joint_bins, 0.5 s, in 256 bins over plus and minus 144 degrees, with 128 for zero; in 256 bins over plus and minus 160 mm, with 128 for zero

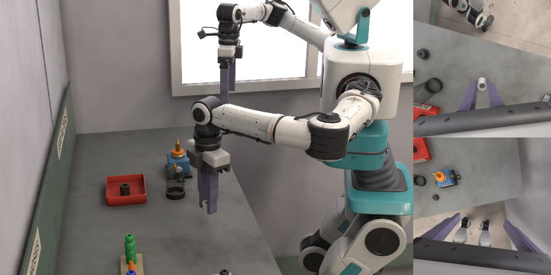R joints 114 17 -92 88 -67 96 -109, 438 -39 199, 0 0 -100, 0 -100 0, 128. L joints 106 77 -105 104 -87 89 71, 414 422 51, 0 0 -100, -70 72 0, 27. Torso joints 327. Camera 176 1584 748, 19 -90 -39, -98 -20 -1

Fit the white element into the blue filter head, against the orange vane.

128 128 128 128 128 128 128 255 132 114 131 123 134 133 136 46 127
